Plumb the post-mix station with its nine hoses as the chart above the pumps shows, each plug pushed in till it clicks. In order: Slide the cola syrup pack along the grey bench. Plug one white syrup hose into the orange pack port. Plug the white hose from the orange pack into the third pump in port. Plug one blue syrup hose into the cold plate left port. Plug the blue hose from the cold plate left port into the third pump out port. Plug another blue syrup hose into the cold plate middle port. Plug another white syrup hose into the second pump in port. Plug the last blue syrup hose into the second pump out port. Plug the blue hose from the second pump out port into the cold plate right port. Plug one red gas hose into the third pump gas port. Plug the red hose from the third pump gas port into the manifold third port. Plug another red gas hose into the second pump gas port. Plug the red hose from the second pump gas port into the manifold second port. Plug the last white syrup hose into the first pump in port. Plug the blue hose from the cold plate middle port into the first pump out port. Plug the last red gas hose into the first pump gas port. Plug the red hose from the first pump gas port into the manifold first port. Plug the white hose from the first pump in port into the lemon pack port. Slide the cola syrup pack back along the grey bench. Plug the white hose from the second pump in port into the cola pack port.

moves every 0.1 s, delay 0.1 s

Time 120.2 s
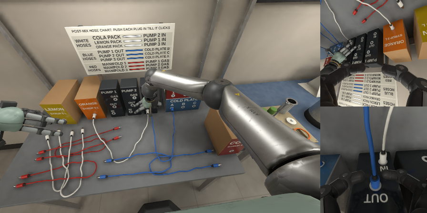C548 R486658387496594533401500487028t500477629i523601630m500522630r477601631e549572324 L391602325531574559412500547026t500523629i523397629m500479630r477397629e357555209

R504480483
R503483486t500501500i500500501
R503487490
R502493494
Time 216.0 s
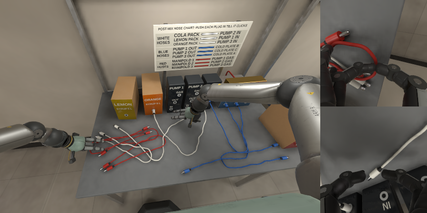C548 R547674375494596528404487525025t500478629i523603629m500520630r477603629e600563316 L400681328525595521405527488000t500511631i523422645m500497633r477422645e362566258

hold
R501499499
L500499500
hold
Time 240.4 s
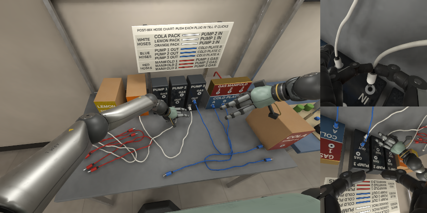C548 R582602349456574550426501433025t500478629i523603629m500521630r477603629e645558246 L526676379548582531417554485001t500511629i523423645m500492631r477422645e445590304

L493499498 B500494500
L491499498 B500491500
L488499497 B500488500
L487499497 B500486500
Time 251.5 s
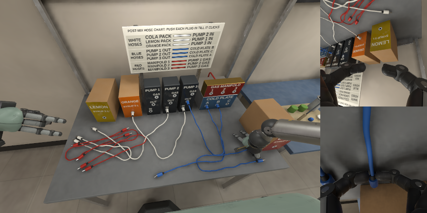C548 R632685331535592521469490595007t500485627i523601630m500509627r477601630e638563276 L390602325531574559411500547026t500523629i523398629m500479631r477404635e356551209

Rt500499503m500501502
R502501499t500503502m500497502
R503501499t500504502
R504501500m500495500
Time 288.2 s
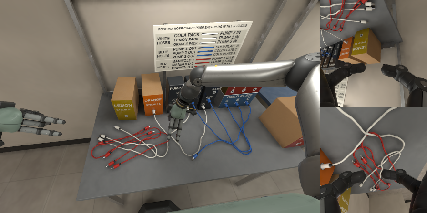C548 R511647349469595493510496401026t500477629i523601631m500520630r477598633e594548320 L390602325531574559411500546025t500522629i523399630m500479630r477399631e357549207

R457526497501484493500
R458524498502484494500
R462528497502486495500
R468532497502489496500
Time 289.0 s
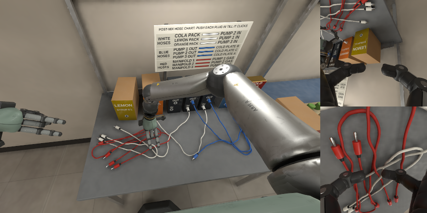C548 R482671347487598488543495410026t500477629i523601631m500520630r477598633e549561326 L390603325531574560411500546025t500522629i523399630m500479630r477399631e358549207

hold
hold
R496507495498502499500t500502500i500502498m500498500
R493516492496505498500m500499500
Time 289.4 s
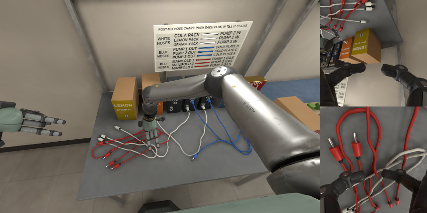C548 R482673347487598488543495410026t500477629i523601631m500520630r477598633e548561326 L390602325531574560411500546025t500522629i523399630m500479630r477399631e357549207

R493520492496505498500t500506497i500501499m500491496r500503497
R495518495497503499500t500501500i500503498m500499500r500504496
R498516496498502500500t500501500m500498500
R501513498t500508497i500501499m500489495r500502498
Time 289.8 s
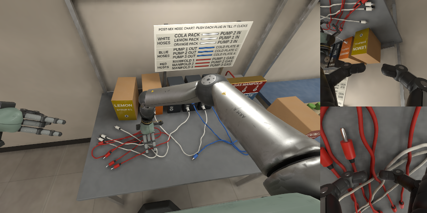C548 R479680344488598483537488408017t500481628i523600632m500515629r477598633e542568324 L390603325531574560411500546025t500522629i523399630m500479630r477399631e357549207

R501507499t500500501i500502498m500500501r500505496
Rt500502499i500500499m500497499r500504496
Rt500498502i500501499m500506503r500504496
Rt500498502m500504502r500504496
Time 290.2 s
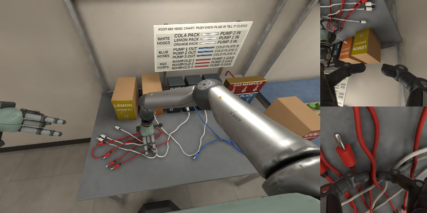C548 R478684344488598483537488408012t500483628i523602630m500513629r477599632e540571323 L390602325531574560411500546025t500522629i523399630m500479630r477399631e357549207

Rr500504496
Rt500498502r500504496
Rt500498501
Rt500498501
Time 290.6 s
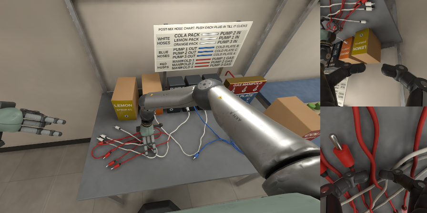C548 R478684344488598483537488408016t500482629i523603629m500516630r477598633e540571324 L390602325531574560411500546025t500522629i523399630m500479630r477399631e357549208

R501500499t500498501
hold
Rr500504496
Rt500501501m500499500r500505496
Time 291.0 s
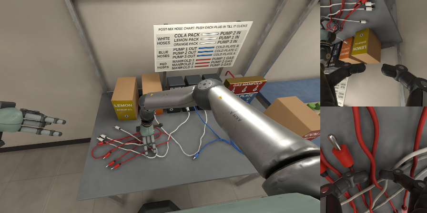C548 R478684344488598483537488408017t500482629i523603629m500516630r477598633e541571324 L390602325531574560411500546025t500522629i523399630m500479630r477399631e357549208

Rt500505500m500495500
hold
Rt500505500m500495500
Rt500504500m500495500
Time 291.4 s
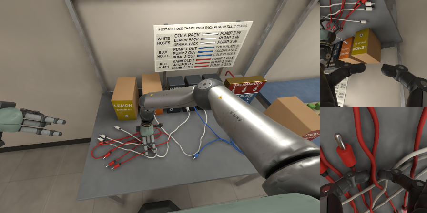C548 R478684344488598483537489408011t500485629i523603629m500513631r477601631e541571324 L390603325531574560411500546025t500522629i523399630m500479630r477399631e357549208

Rm500495500
Rt500504500m500495500
Rt500504500m500495500
Rt500504500m500495500
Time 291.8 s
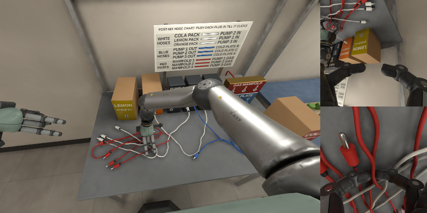C548 R478684344488598483537488408002t500488629i523603629m500508631r477602630e541571324 L390602325531574560411500546025t500522629i523399630m500479630r477399631e357549208

Rt500500499m500494499
Rt500507495i500498502m500488492r500499500
Rt500515489i500494505m500477481r500497502
Rt500522483m500470471r500494505
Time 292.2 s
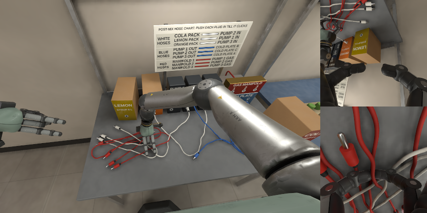C548 R478684344488598483537488408000t500488629i523602629m500506631r477601631e541571323 L390602325531574560411500546025t500522629i523399630m500479630r477399631e357549208

Rt500521485i500494505m500470473r500494504
Rt500517489i500494505m500474478r500495503
Rt500517488i500494505m500474477r500497502
Ri500494505m500473476r500499500
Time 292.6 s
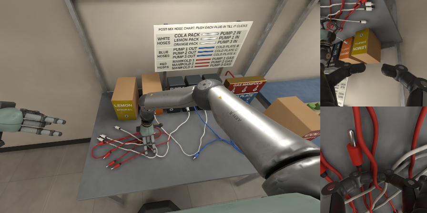C548 R478684344488598483537488408000t500493626i523598633m500502628r477590639e540571323 L390602325531574560411500546025t500522629i523399630m500479630r477399631e357549208

Rt500518487i500494505
Ri500493505
Rr500503498
hold
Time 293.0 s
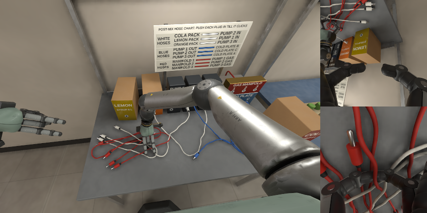C548 R478684344488598482537488408000t500493627i523595636m500503629r477585643e540571323 L390602325531574560411500546025t500522629i523399630m500479630r477399631e357549208

Ri500494504
hold
Ri500494504
Ri500494504
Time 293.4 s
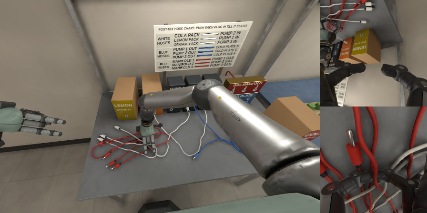C548 R478684344488598482537488408000t500493627i523593637m500503629r477585642e540571323 L390602325531574560411500546025t500522629i523399630m500479630r477399631e357549208

hold
R501496499i500494504
R501487499
R500478498i500494504m500472475
R500474497i500496503
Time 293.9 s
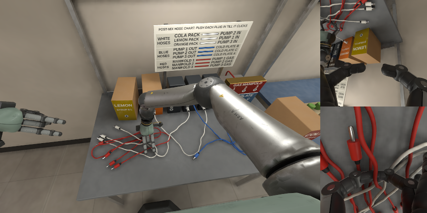C548 R478680344488598482537488408000t500493627i523589640m500503629r477585642e541569324 L390603325531574559411500546025t500522629i523399630m500479630r477399631e357549207

R500473497500499501500i500497502
R501473497500498501500i500499500
R500473496500498501500i500502499
R499473496500498502500i500501499
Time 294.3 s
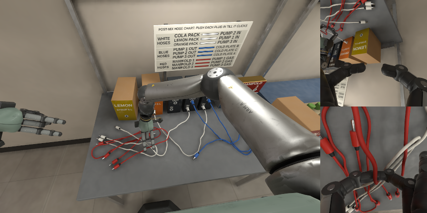C548 R478669342487598483538489408000t500493627i523585642m500503629r477585642e545562326 L390602325531574560411500546025t500522629i523399630m500479630r477399631e357549207

R500474496499498503500i500498501e507482503
R500473496499497503500i500499501e507483502
R500473496500497503500i500498501e508483501
R499474495500497503500e507484501
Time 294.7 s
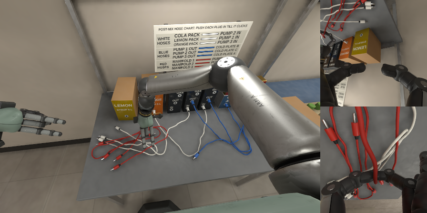C548 R477658341484597482542490410000t500493627i523586642m500503629r477585642e550555327 L390603325531574560411500546025t500522629i523399630m500479630r477399631e357549207

R500474495499497502500i500501499e506487501
R499477496499498502500i500499500e504489500
R500484497500498502500i500498501e504493500
R500492498500499501500i500497502
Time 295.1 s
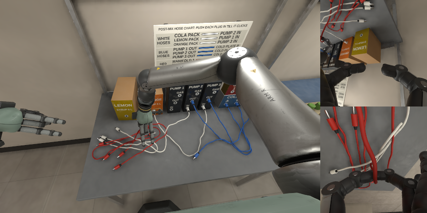C548 R476648340481596481546491411000t500493627i523584642m500503629r477585642e553548327 L390602325531574559411500546025t500522629i523399630m500479630r477399631e357549207

R501497498i500496502
Ri500498501
Ri500499500
Ri500499500
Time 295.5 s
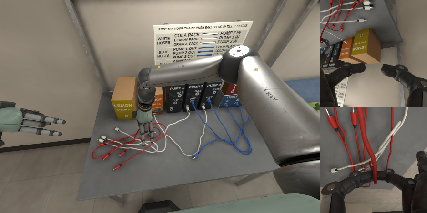C548 R476647339481596481546491412000t500493627i523581644m500503629r477585642e554547327 L390602325531574560411500546025t500522629i523399630m500479630r477399631e357549207

R501498499
R499490498i500498501
R496481497i500498501
R495476496
R495474496
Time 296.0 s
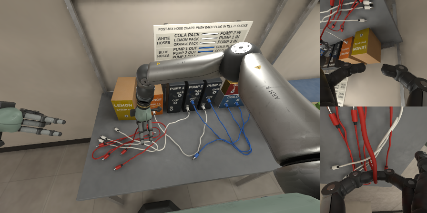C548 R475642339481596481546491412000t500493627i523579645m500503629r477586642e554545327 L390602325531574560411500546025t500522629i523399630m500479630r477399631e357549207

R495473496500500501500i500499500
R496473496499500502500
R497473496
R497473496499500502500
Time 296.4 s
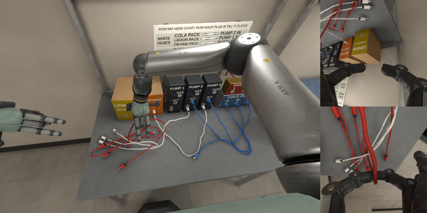C548 R473631338479596480546491412000t500493627i523577645m500503629r477586642e555540326 L390602325531574560411500546025t500522629i523399630m500479630r477399631e357549207

R498475496499500502500
R499479497499500502500
R499486498
hold
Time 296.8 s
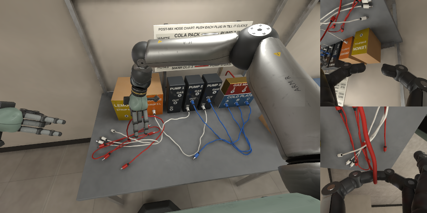C548 R471621337477595479546492412000t500493627i523578645m500503629r477586642e556535326 L390602325531574560411500546025t500522629i523399630m500479630r477399631e357549207

R501499499
hold
hold
hold
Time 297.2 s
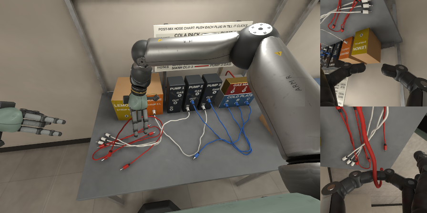C548 R471621337477595479546492412000t500493627i523578645m500503629r477586642e556535325 L390602325531574560411500546025t500522629i523399630m500479630r477399631e357549207

hold
R502498499
hold
R502499499
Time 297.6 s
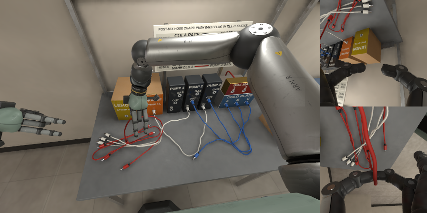C548 R471621337477595479546492412000t500493627i523578645m500503629r477586642e556535325 L390602325531574560411500546025t500522629i523399630m500479630r477399631e357549207

hold
hold
hold
hold
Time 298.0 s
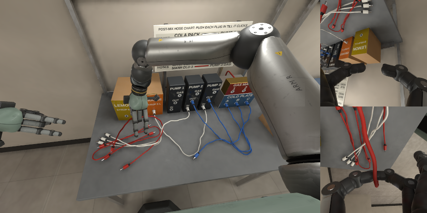C548 R471621337477595479546492412000t500493627i523578645m500503629r477586642e557535325 L390602325531574560411500546025t500522629i523399630m500479630r477399631e357549207

hold
hold
hold
hold
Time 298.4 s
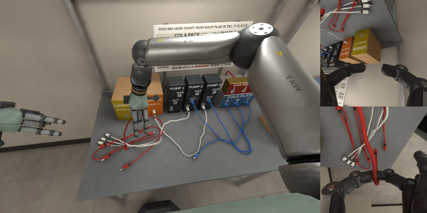C548 R471621337477595479546492412000t500493627i523578645m500503629r477586642e557535325 L390602325531574560411500546025t500522629i523399630m500479630r477399631e357549207

hold
hold
hold
hold
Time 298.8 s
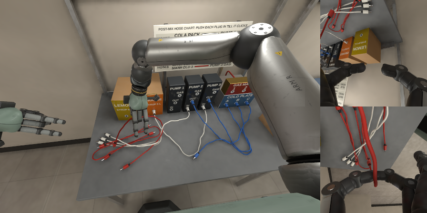C548 R471621337477595479546492412000t500493627i523578645m500503629r477586642e557535325 L390602325531574560411500546025t500522629i523399630m500479630r477399631e357549207

hold
hold
hold
hold
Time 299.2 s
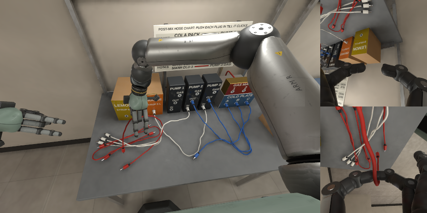C548 R471621337477595479546492412000t500493627i523578645m500503629r477586642e557535325 L390602325531574560411500546025t500522629i523399630m500479630r477399631e357549207

hold
hold
hold
hold
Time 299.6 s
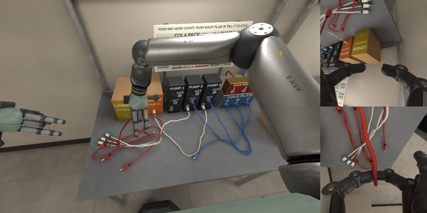C548 R471621337477595479546492412000t500493627i523578645m500503629r477586642e557535325 L390602325531574560411500546025t500522629i523399630m500479630r477399631e357549207

hold
hold
hold
hold
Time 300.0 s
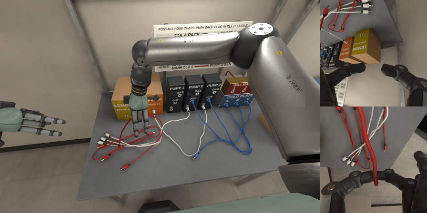C548 R471621337477595479546492412000t500493627i523578645m500503629r477586642e557535325 L390602325531574560411500546025t500522629i523399630m500479630r477399631e357549207

hold
hold
hold
hold
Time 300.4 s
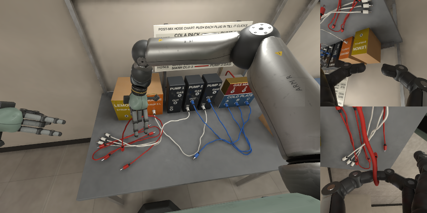C548 R471621337477595479546492412000t500493627i523578645m500503629r477586642e557535325 L390602325531574560411500546025t500522629i523399630m500479630r477399631e357549207

hold
hold
hold
hold
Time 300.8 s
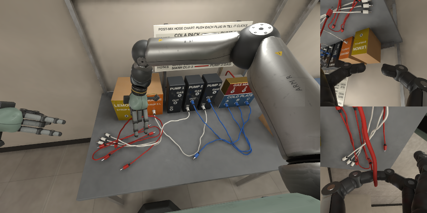C548 R471621337477595479546492412000t500493627i523578645m500503629r477586642e557535325 L390602325531574560411500546025t500522629i523399630m500479630r477399631e357549207

hold
hold
hold
hold
